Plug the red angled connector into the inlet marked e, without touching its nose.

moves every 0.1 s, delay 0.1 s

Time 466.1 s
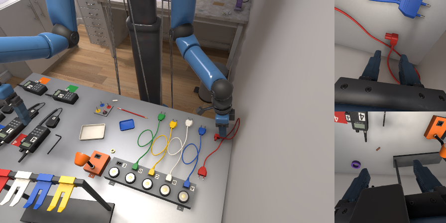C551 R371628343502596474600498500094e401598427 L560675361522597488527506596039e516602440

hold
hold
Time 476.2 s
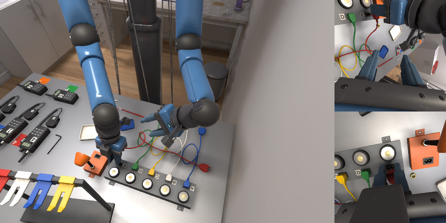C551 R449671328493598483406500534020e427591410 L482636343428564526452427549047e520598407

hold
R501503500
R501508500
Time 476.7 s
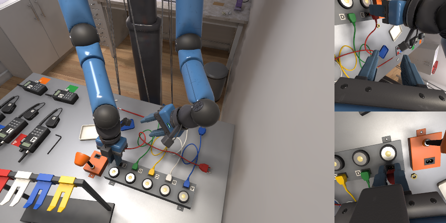C551 R449673328493598483406500534020e427591409 L482636343428564526452427549047e520598407

R501506500
R500505500
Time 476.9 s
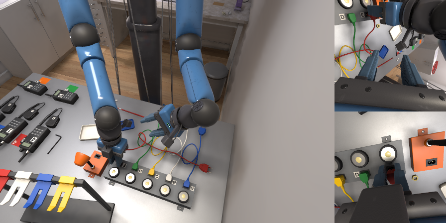C551 R449675328493598482406500534020e427590409 L482636343428564526452427549047e520598407

R500505500
R500505500
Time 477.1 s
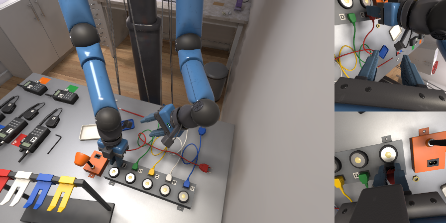C551 R449676328493598482406500534020e428590409 L482636343428564526452427549047e520598407

R500506501
R500506501
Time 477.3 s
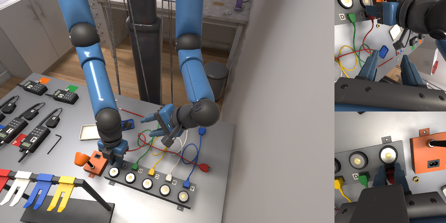C551 R449677327493598482406500534020e428589408 L481636343428564526452427549047e520598407

R500505501
hold
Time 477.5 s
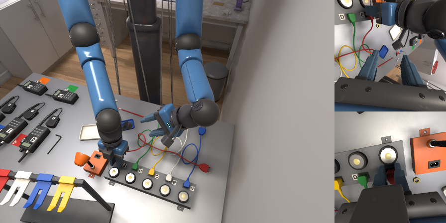C551 R449678327493598482406500534020e428589407 L481636343428564526452427549047e520598407

hold
hold
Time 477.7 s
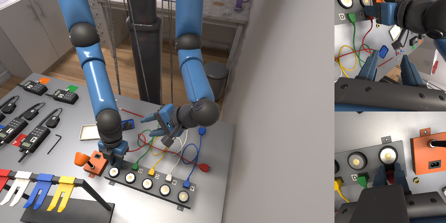C551 R449678327493598481406500534020e428589407 L481636343428564526452427549047e520598407

R500504501
R500506501
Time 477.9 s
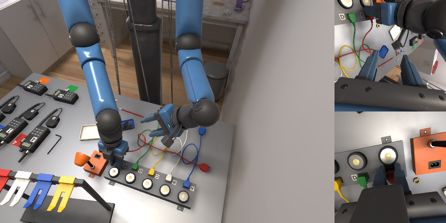C551 R449678327493598482406500534020e428589407 L481636343428564526452427549047e520598407

R500508501
R500509501
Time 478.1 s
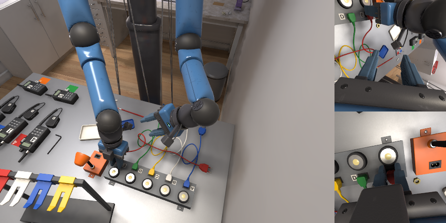C551 R449678327493598482406500534020e428589407 L481636343428564526452427549047e520598407

R500510501
R500511501
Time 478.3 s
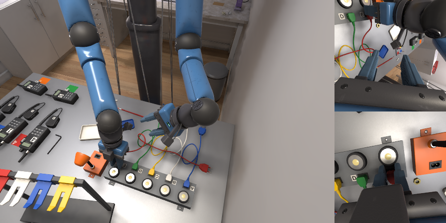C551 R449679327493598482406500534020e428588406 L481636343428564526452427549047e520598407

R500512501
R500511501
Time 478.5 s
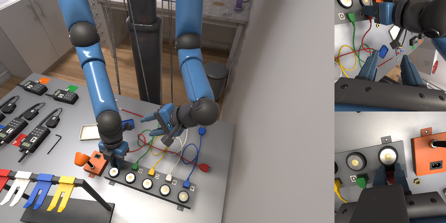C551 R449680327493598482406500534020e428588406 L481636343428564526452427549047e520598407

hold
hold
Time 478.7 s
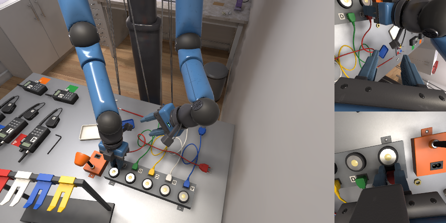C551 R449680327493598482406500534020e429588405 L481636343428564526452427549047e520598407

hold
R500506501
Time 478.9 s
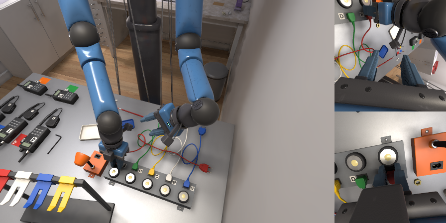C551 R449680327493598482406500534020e429588405 L481636343428564526452427549047e520598407

R500503501
R500500501
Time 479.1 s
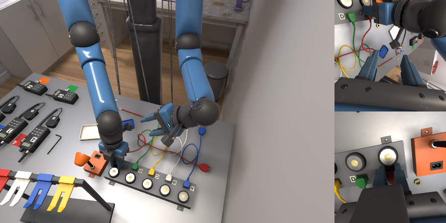C551 R449680327493598482406500534020e429588405 L481636343428564526452427549047e520598407

R501498501
hold
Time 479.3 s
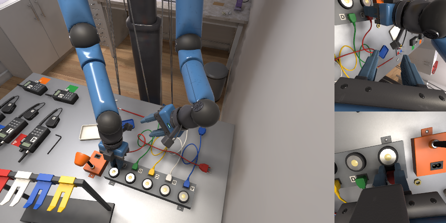C551 R449680327493598482406500534020e428589406 L482636342428564526452427549047e520598407

hold
R501497501500500500514
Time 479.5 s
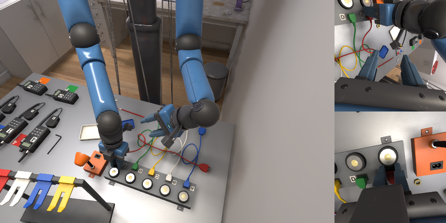C551 R449680327493598482406500534020e428589407 L482636342428564526452427549047e520598407

hold
hold
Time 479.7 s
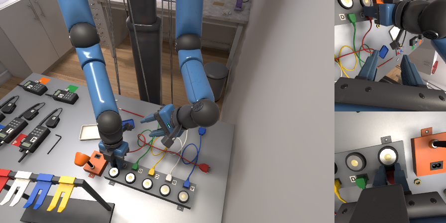C551 R449680327493598481406500534020e428589407 L481636343428564526452427549047e520598407

hold
hold
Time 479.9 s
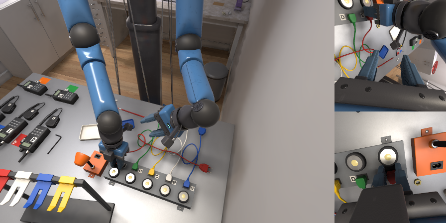C551 R449680327493598481406500534030e428589407 L482636342428564526452427549047e520598407

hold
R499499500500500500508
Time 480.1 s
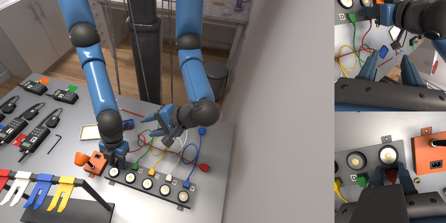C551 R449679328493598481406500534034e428589407 L482636343428564526453427549047e520598407

R500492501
R501482503500500500515
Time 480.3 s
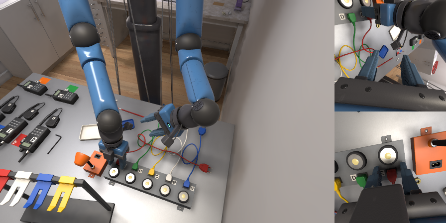C551 R449679328493598481406500534042e428589407 L482636343428564526452427549047e520598407

R502467506
R502456507500500500510
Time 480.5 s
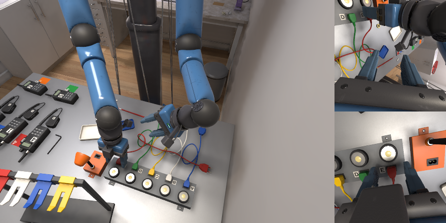C551 R450673328493598481406500534057e427591410 L482636342428564526453427549047e520598407

R502459507
R502470505
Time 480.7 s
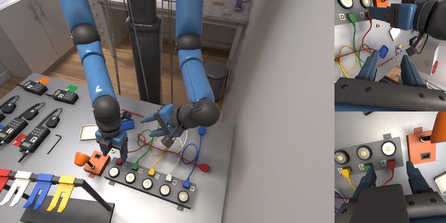C551 R450663330493598481406500534066e426593414 L482636343428564526453427549047e520598407

R501485502
R500495500
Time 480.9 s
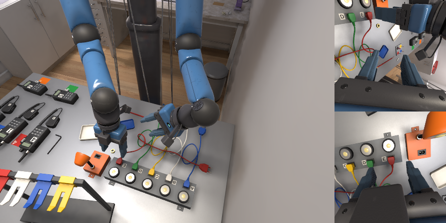C551 R451658331493598481406500534066e426594416 L482636343428564526453427549047e520598407

hold
hold
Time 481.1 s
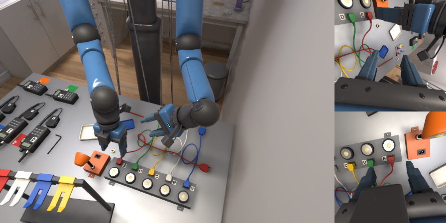C551 R451657331493598481406500534066e426594416 L482636343428564526453427549047e520598407

hold
hold
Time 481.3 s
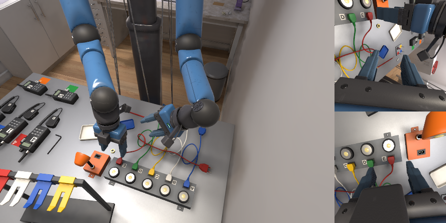C551 R450657331493598482406500534066e426594416 L482636343428564526453427549047e520598407

R500500500
hold
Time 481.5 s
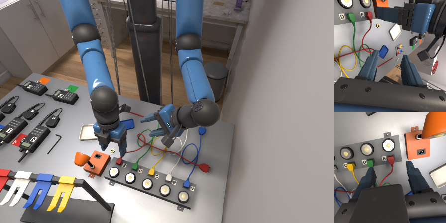C551 R450657331493598481406500534066e426594416 L482636343428564526452427549047e520598407

hold
hold
hold
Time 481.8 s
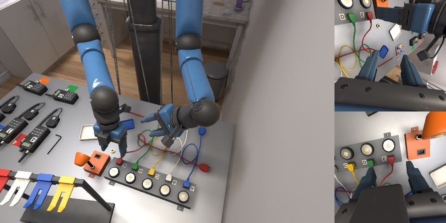C551 R450657331493598481406500534066e426594416 L482636343428564526452427549047e520598407

hold
hold
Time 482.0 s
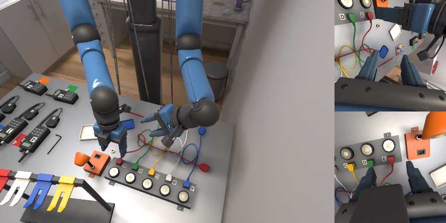C551 R450657331493598482406500534066e426594416 L482636343428564526452427549047e520598407

hold
hold
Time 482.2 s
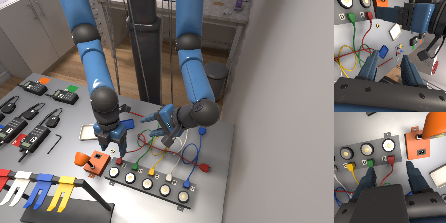C551 R450657331493598481406500534066e426594416 L482636343428564526452427549047e520598407

hold
hold
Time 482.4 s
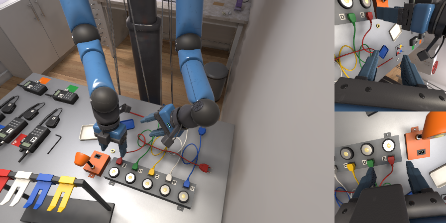C551 R450657331493598481406500534066e426594416 L482636343428564526452427549047e520598407

done
